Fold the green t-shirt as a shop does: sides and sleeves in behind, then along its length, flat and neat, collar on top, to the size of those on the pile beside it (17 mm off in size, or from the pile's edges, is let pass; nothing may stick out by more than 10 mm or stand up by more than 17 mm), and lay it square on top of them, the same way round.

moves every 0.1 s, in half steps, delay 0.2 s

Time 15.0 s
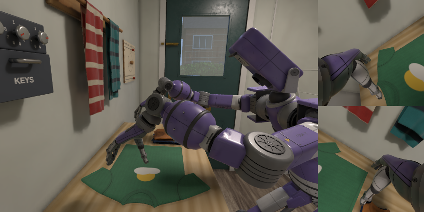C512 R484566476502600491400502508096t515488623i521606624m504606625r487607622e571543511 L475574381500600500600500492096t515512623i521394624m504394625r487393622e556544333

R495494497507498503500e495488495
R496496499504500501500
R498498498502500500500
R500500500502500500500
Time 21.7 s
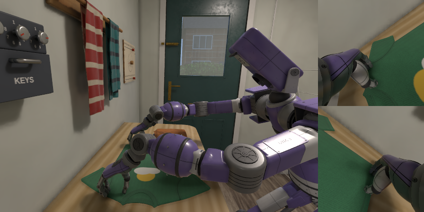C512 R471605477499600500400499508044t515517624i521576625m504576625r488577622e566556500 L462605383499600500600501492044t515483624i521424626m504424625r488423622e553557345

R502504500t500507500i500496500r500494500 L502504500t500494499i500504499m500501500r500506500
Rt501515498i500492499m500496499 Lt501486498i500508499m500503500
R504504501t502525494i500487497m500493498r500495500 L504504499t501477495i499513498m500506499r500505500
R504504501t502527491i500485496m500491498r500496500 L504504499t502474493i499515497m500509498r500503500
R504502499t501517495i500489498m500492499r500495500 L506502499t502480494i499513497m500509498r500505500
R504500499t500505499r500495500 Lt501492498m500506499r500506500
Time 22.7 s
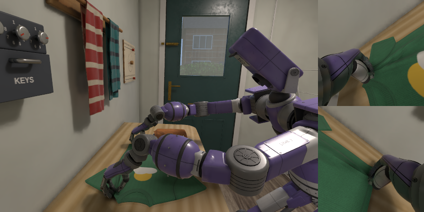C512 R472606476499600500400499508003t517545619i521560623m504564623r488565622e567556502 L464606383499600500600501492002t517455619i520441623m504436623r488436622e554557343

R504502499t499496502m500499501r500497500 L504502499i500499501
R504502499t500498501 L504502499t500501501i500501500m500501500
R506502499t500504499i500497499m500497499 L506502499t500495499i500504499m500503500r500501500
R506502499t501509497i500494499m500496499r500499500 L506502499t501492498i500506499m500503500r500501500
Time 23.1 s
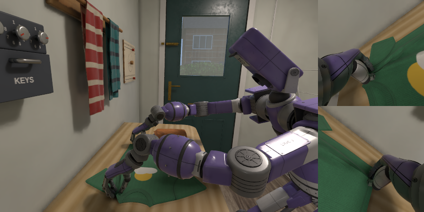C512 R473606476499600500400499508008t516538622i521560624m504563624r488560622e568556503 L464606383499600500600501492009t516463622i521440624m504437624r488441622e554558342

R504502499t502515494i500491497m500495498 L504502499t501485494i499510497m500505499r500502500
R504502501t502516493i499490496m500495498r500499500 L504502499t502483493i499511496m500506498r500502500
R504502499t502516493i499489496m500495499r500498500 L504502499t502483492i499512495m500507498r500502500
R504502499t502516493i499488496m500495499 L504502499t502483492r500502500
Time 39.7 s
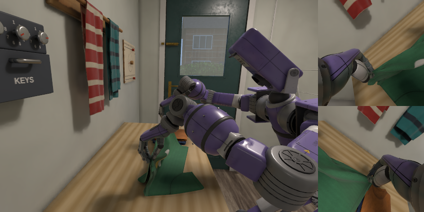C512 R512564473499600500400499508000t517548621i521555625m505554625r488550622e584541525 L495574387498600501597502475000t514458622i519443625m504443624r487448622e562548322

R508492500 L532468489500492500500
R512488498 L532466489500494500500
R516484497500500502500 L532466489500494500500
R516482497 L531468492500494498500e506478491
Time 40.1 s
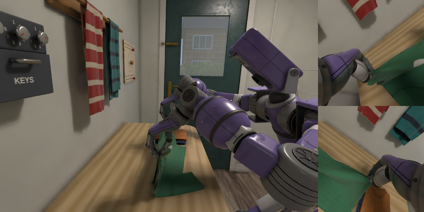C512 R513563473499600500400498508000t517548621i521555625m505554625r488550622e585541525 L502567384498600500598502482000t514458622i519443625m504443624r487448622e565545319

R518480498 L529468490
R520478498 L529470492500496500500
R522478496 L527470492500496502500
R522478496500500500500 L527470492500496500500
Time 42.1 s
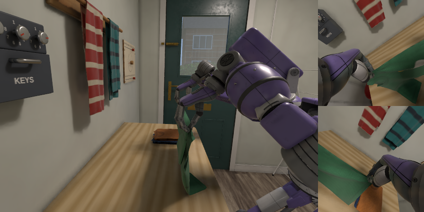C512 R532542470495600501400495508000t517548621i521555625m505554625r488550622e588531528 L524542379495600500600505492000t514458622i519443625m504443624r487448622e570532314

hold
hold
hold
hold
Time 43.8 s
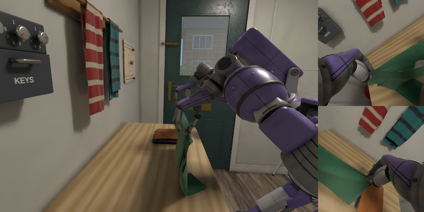C512 R531545470495600501400495508000t517548621i521555625m505554625r488550622e588533528 L522545379495600500600505492000t514458622i519443625m504443624r487448622e570534313

R482524502 L482524502
R482526502 L480526500500500498500
R480530502500500498500 L478528501
R478530501 L476530501
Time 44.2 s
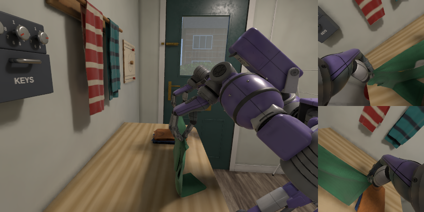C512 R528550470496600500400496508000t517548621i521555625m505554625r488550622e588535528 L519550379495600500600505492000t514458622i519443625m504443624r487448622e570537313

R474532501 L474532501500500498500
R472532504500500498500 L472532502
R472534504e498508498 L472534502
R470534502 L470534502500500498500
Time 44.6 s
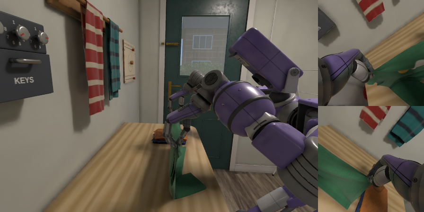C512 R523556471497600500400497508000t517548621i521555625m505554625r488550622e587539527 L514556379497600500600503492000t514458622i519443625m504443624r487448622e569540314

R468534503500500498500 L467534501e493508507
R466536503 L464536501502500498500
R464536503500500498500 L462534502502500498500
R462534502500500498500 L462536502
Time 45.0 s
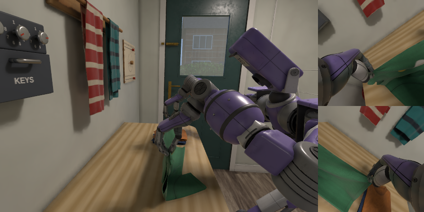C512 R517563471499600500400499508000t517548621i521555625m505554625r488550622e585541526 L508564380499600500600501492000t514458622i519443625m504443624r487448622e567543316

R460534502499500496500 L460536502500500498500
R458536503 L457536501499500496500
R458536503502500498500 L458534503
R458536503502500498500 L458536503500498498500
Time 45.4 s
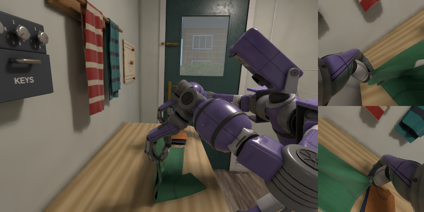C512 R509571472502600500400502508000t517548621i521555625m505554625r488550622e582544523 L499571380501600500600499492000t514458622i519443625m504443624r487448622e565546319

R458536503500500498500 L458536503500500498500
R458534505500500498500 L459536500499500496500
R460534502499500496500 L460534502
R462534502 L462534502500500498500
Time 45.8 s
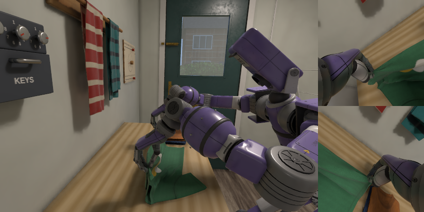C512 R500578472504600500400504508000t517548621i521555625m505554625r488550622e578547519 L491579380504600500600496492000t514458622i519443625m504443624r487448622e562548323

R464536503500500498500e484504481 L461534500500500498500
R466534503500500498500 L464534501499500496500
R466530503500500498500 L465532501
R465532501499500496500 L465532501500500498500e485502528
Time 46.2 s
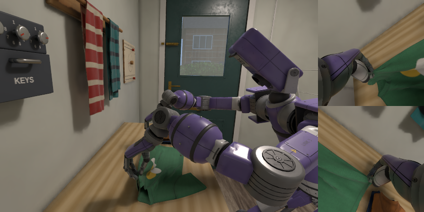C512 R492586473507600499401507508000t517548621i521555625m505554625r488550622e574549514 L482586381507600499599493492000t514458622i519443625m504443624r487448622e559551329

R465532501 L467532501500498498500
R470528502502502498500 L470526502500498498500
R472526504 L470526502500500498500
R472524502500500498500 L470524502500500498500
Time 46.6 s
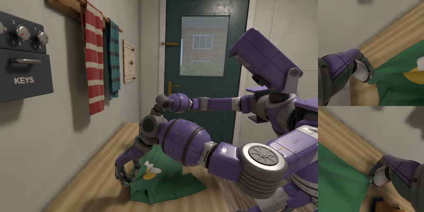C512 R484593473510600499401510507000t517548621i521555625m505554625r488550622e570551508 L475593381509600499599491492000t514458622i519444625m504443624r487448622e555552335

R474522501 L474522501500500498500
R474520501500500498500 L476518501
R476518501 L476516501500500500500
R480514500 L478514501
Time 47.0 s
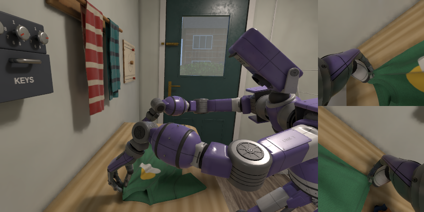C512 R479598474512599499401512508000t517548621i521555625m505554625r488550622e566552502 L469598381512599499599488492000t514458622i519444625m504443624r487448622e553553342

R482512502500500500500 L482512502500500498500
R482510504 L484510501
R486508501 L486510501
R488508500502500500500 L485510499
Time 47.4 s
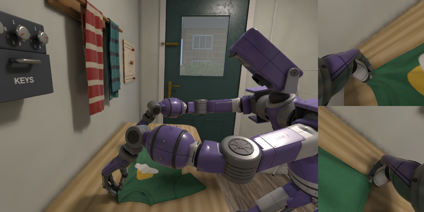C512 R474601474513599499401513508000t517548621i521555625m505554625r488550622e563553497 L465601381513599499599487492000t514458622i519444625m504443624r487448622e551553349

R488508500 L487508499
R490506502 L492504500
R492504500500500500500 L494504501500500500500
L494502501
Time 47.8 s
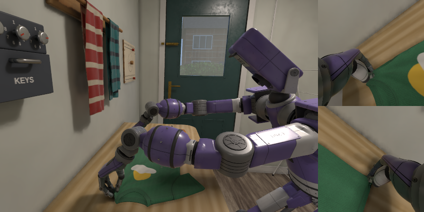C512 R471603474513599499401513508000t517548621i521555625m505554625r488550622e562552492 L462603381513599499599487492000t514458622i519444625m504443624r487448622e550552354

R496502501 L496502501
R498500500500500500500
hold
hold
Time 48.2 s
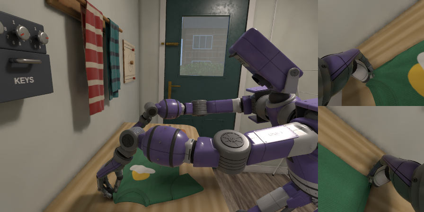C512 R470604475513599499401513508000t517548621i521555625m505554625r488550622e561552490 L461604382513599499599487492000t514458622i519444625m504443624r487448622e549552356

hold
R498502500t501516492i498486494m500494497r500501500 L498500500t504479491i501514495m500506498r500499500
Rt500505498i499493497m500498498r500504500 Lt503490496i501507497m500502499r500496500
R496500501t498489502i500503500m500505500r500510500 L496500501t501505501i502498500m500497501r500492500
R494498501t498488503m500504500r500507500 L494498501t501508502i501496501
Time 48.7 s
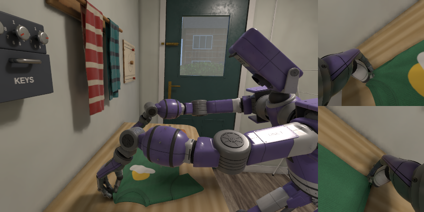C512 R470604474513599499401514508000t517548621i521555625m504554625r488550622e561552490 L461604382513599499599487492000t514458622i519444625m504443624r487448622e549552356

R494498501t498481504i500509501m500510501r500510500 L494498501t500514502i501491501m500493501r500492500
R494498501t499491502i500504501m500504501r500504500 L494498501t500508501i500496500m500497500r500497500
R494496499t500491500i500507500m500507500r500507500 L494496499t500507500i500494500m500494500r500493500
R494494499t500499500i500501500m500501500r500502500 L494494501t500501500i500499500m500498500r500497500
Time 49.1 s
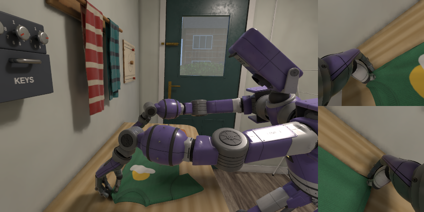C512 R469603475513599499401514508009t515535624i521559625m504560625r488560622e560552488 L460603382513599499599487492012t515466624i521439626m504439625r487439622e549551358

R496494501t500494500i500507500m500506500r500506500 L494494501t500505500i500494500m500494500r500494500
R496492501t500498500i500503500m500502500r500502500 L496492501t500502500i500498500m500498500r500498500
R498492498t500493500i500507500m500507500r500507500 L498490500t500506500i500493500m500494500r500494500
R500490498 L500490500t500505500
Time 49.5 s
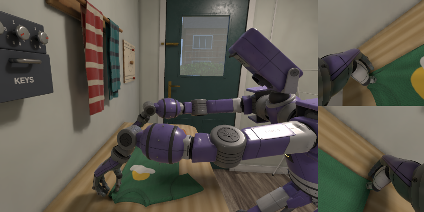C512 R468602475514599499401514508022t515528624i521565626m504565625r488566622e559550486 L458603382513599499599487492023t515472624i521434625m504434625r487433622e548550361

R502486500 L500488500
R502480502500500502500 L502482500500500502500i500499500
R504476501 L504476499
R506474501501500504500 L505474497500500502500
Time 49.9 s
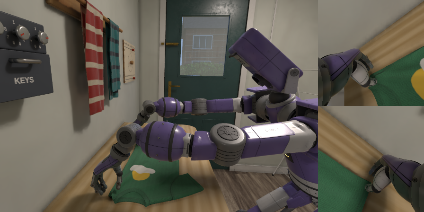C512 R468600475514599499401514508035t515522624i521572626m504572625r488572622e559549486 L458600382513599499599487492035t515478624i521428625m504428625r487428622e548549361

R508472498499500504500 L508470500501500504500
R512474500499500504500 L514472499501500504500
R522474497499500504500 L526476499501500506500
R534476497501500506500e524496554 L538478496501500506500e518502429
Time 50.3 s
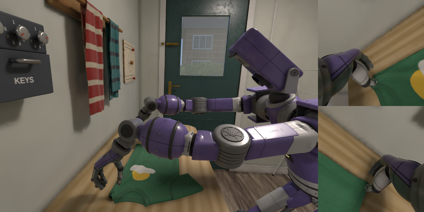C512 R469595475511599499401511508036t515521624i521572626m504572625r488573622e560549491 L459595382511599499599489492036t515479624i521428625m504428625r487427622e549548356

R544478497501500506500 L550478496501500506500
R552480495501500504500t500503500i500497500m500497500r500497500 L560480496501500504500t500497500i500503500m500503500r500503500
R554488497499500504500t501505500m500499500 L564486495501500504500t501496500i500502500m500501500
R556492495499500504500t501510498i500494499m500498499 L562492495501500504500t501488498i500506499m500503499
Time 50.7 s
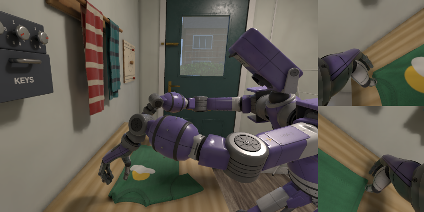C512 R475589474506600500401506508036t515521624i521572626m504572625r488573622e565548502 L466590381506600499599494492036t515479624i521428625m504428625r487427622e552549342

R554496495499500504500t500501500i500499500m500499500 L558496496501500504500t500497500i500502500m500501500
R554502495500500502500t500498500 L556502496500500502500t500502500i500500501
R553506497500500502500 L554506497500500502500i500498501
R550508496500500502500i500501500 L553508497500500502500i500499500
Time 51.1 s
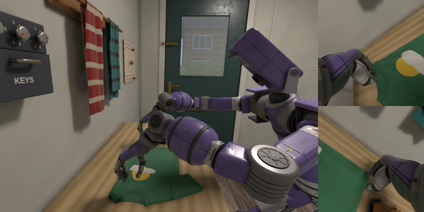C512 R487587473502600500400502508025t515529624i521567625m504570625r488570622e573550512 L479588380502600500600498492024t516470623i521432625m504431625r487430622e559551329

R548510496500500502500 L548510496500500502500
R544510497500500502500e526500525 L542510497500500502500
R540512498 L538512496
R534512497498498502500 L534512497
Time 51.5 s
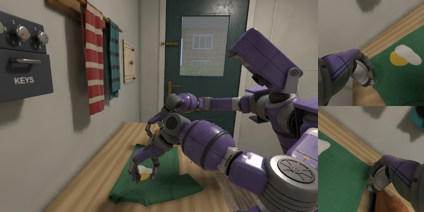C512 R497589472500600500400500508030t515525624i521569626m504570625r488570622e579552519 L490589380499600500600501492030t515475624i521431626m504431625r487430622e564553321

R528512496 L528512498500500500500
R522510497500500500500 L522510499e511498485
R516508499 L514508499
R510506500 L508504498
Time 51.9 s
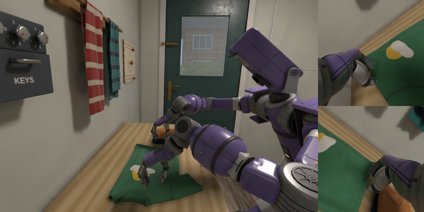C512 R505591471498600500400498508030t515525624i521569626m504570625r488570622e584553523 L498591379498600500600502492030t515475624i521431625m504431625r487430622e568554317

L504500499
hold
hold
hold
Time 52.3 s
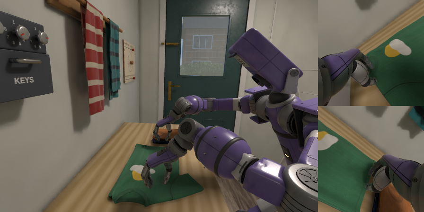C512 R507592471498600500400498508030t515525624i521569626m504570625r488570622e585553524 L500592379498600500600502492030t515475624i521431625m504431625r487430622e569554316

R502502500 L500504500
R504506499 L502508502
R506512501 L506512501
R508518500 L508516500
R510522500 L510522500
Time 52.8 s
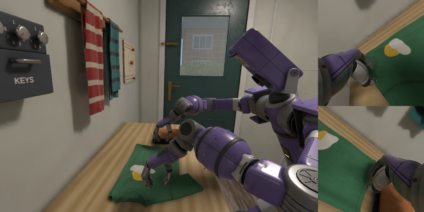C512 R508593471498600500400498508030t515525624i521569626m504570625r488570622e585554524 L500593379498600500600501492030t515475624i521431625m504431625r487430622e569554316

R510526500 L512526500
R512526500 L512528500
R512526500 L513528501
R510524500 L510524500
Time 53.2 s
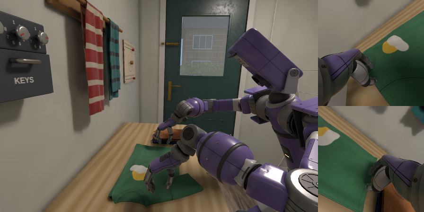C512 R510598471498600500400498508030t515525624i521569626m504570625r488570622e586556525 L502598379498600500600502492030t515475624i521431625m504431625r487430622e571556315

R508522500 L510520500
R506516499 L506514499
R502510500 L502510500
R500508500 L500510500
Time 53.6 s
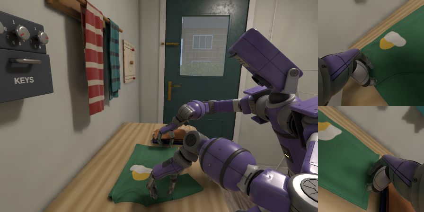C512 R512603471498600500400498508030t515525624i521569626m504570625r488570622e588558525 L505603379499600500600501492030t515475624i521431625m504431625r487430622e572558314

R500512500 L500512500
R500512500 L500510500
R500508500 L500508500
R500504500e500494502
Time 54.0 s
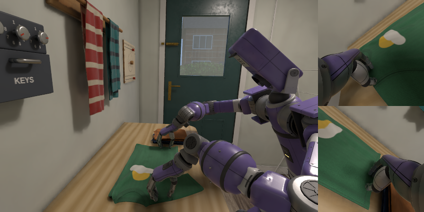C512 R512605471498600500400498508030t515525624i521569626m504570625r488570622e589559525 L505605379499600500600501492030t515475624i521431625m504431625r487430622e572559314

L500504500
Rt500499501 Lt500500501
hold
Rt500501500i500498500m500498500r500498500 Lt500499500i500502500m500502500r500502500
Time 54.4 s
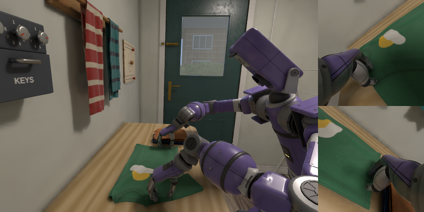C512 R512605471498600500400498508030t515525624i521569625m504570625r488570622e589558525 L505605379498600500600502492030t515475624i521431625m504431625r487430622e573560314

R498504500t500506499i500495499r500494500 L498506500t500493498i500505499r500506500
R496504501t501514496i500491498m500496499r500494500 L496506501t501485496i499509498m500505499r500506500
Rt502523493i500487496m500493498r500495500 L496504501t502476493i499513497m500507498
R496502501t502523491i499487496m500492497 L496504499t502477492i499513496m500507498r500502500
R496500499t502517493i499490497m500493498r500497500 L496502499t502483493i500511496m500506498r500503500
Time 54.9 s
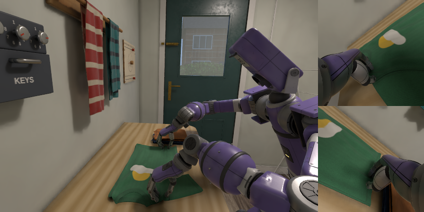C512 R511605471498600500400498508015t516534622i521562624m504566625r488564622e588558525 L504606379498600500600502492014t516465622i521437624m504435624r487436622e572560314

R496500499t501511496r500497500 Lt501490496i500509497m500505499r500504500
R496500501t501508497i500492498m500498500r500497500 Lt500494498i500507498m500503500
Rt501505499i500493499m500499501r500497500 L498500500t500497499i500505499r500503500
Rt500501500i500495499m500500501r500497500 Lt499501501i500503500m500501501r500503500
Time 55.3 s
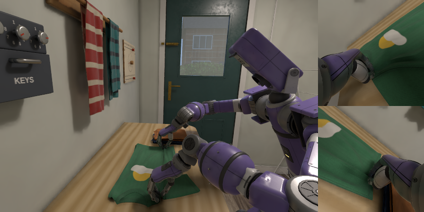C512 R511606471498600500400498508000t516545620i520559623m504559623r488561622e588558525 L504606379499600500600501492000t517456620i521441623m504440623r487440622e572560315

Rt500499501i500496499r500497500 Lt499502501
Rt500498502i500498500m500500501r500497500 Lt499502501i500502500r500502500
Rt500496502i500499500 Lt499503501i500501500
Rt499496502m500501501 Lt499504502i500500501r500501500
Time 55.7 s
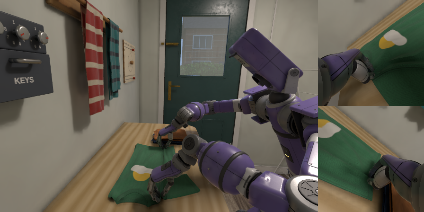C512 R511606471498600500400498508001t516542621i521557624m504559624r488557622e588558525 L503606379498600500600502492002t516458621i521443624m504441624r487443622e572560315

Rt499496501r500499500 Lt499504502i500499501m500499501
Rt500496501i500501501 Lt500503502r500501500
Rt500499500i500500501m500500501 Lt500500501i501500500m500500501r500502500
Rt500504499i500497499m500499500 L500504500t501495498i500503499m500502499
Rt501510497i500494498m500497499 Lt501492498i500504499m500503499r500502500
Rt502518493i500490496m500495498r500499500 Lt501486495i499508497m500505498
Rt503522490i499487495m500493498 Lt502480492i499512496m500506498
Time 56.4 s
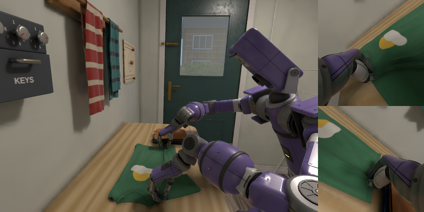C512 R511605471498600500400498508004t515539623i521556625m504559625r488555622e588558525 L503605379498600500600502492004t516462623i521443625m504442625r487446622e572560315

Rt503522490m500494498 Lt503478489i499514494m501507497
Ri499485494m500495498r500499500 Lt503477489r500501500
Rt503523489m500495498r500498500 Li499515494
Ri499484494m501494498 Lm500507498
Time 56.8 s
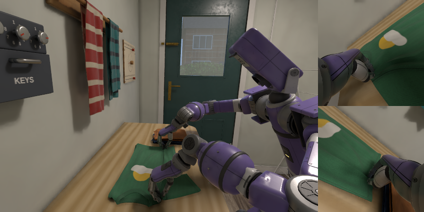C512 R511606471498600500400498508000t515542622i520556625m504555624r488554622e588558525 L503606379498600500600502492000t516458623i521444625m504444624r487447622e572560315

Rt503523489 Lt503477489r500501500
Ri499483493r500499500 L500504498500500500500m500507497
Rt504524489 Lt503476489i500516494r500501500
hold
Rr500499500 L500504500500500500500t503475488i500516493m500507497
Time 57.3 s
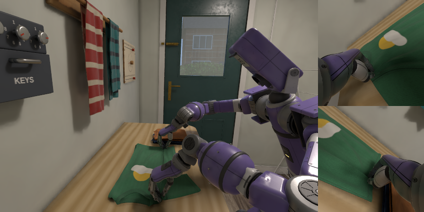C512 R511605471498600500400498508000t515542623i519556625m505554624r488552622e588558525 L503605379498600500600502492000t515458623i520444625m504445624r487448622e572560315

Ri501482493m500494497 L500504500i500517493r500501500
hold
Rt503524488m500493497 L500502500
R500500498t503524488r500499500 Lt503475488m501508497
R500496498 L498498502r500501500
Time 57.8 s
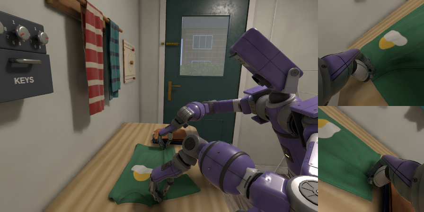C512 R511605471498600500400498508000t516543623i524554625m505555624r488551622e588558525 L503605379498600500600502492000t516458623i524445625m503445625r487449622e572560314

R498492498 L498494502
R496488499 L496488503m501508496
R496484499 L496484501
R494482499 L494484501
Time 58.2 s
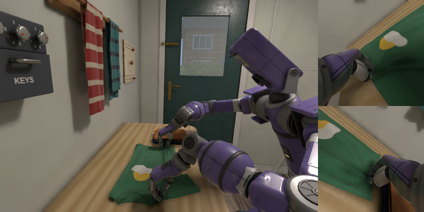C512 R510604471498600500400498508000t515544622i524554625m504554624r488550622e588558525 L503605379498600500600502492000t516457623i524445625m504446625r487450622e572560315

R494484499 L492484502
R492484500 L490482502
R490482500 L490482502
R488484500 L490484502e493488504
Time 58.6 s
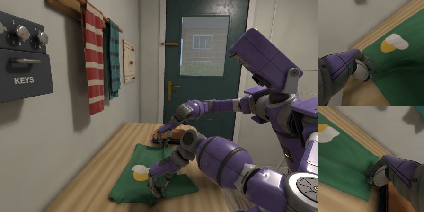C512 R509601471498600500400498508000t515544622i524554625m504554624r488550622e587557524 L502601380498600500600502492000t516457623i524445625m504446625r487450622e571559315

R490486500 L490488500
R494492499 L492492500
R496496501 L496496501
R496498501
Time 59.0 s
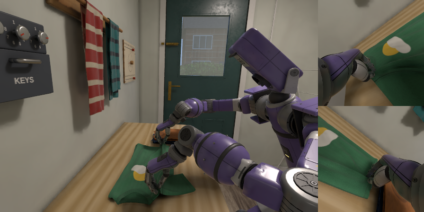C512 R507598471498600500400498508000t515544622i524554625m504554624r488550622e585556524 L500598380498600500600502492000t516457623i524445625m504446625r487450622e569557316

R498498500 L500498500
hold
hold
hold
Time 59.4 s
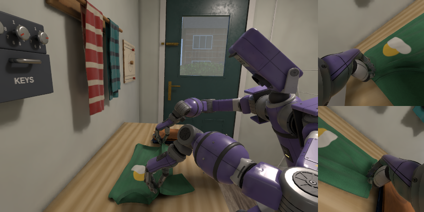C512 R506597471498600500400498508000t515544622i524554625m504554624r488550622e585555523 L499597380498600500600502492000t516457623i524445625m504446625r487450622e569556316

hold
L500500500
R498498500 L498498500
R498496500 L496496501
R496492501 L496492501
R494490501 L494490501
R492488500 L492488500
R492486500500500502500 L490486500
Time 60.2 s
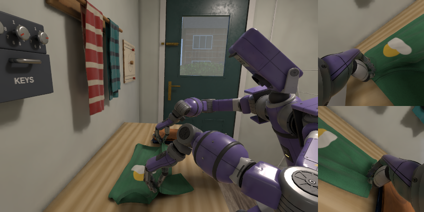C512 R506596471498600500400498508000t515544622i524554625m504555624r488550622e584555523 L499597380498600500600502492000t516457623i524445625m504446625r487450622e569556317

R490484500 L490482502500500502500
R488482500 L488480502
R486480501 L486480501
R484478501 L484478499
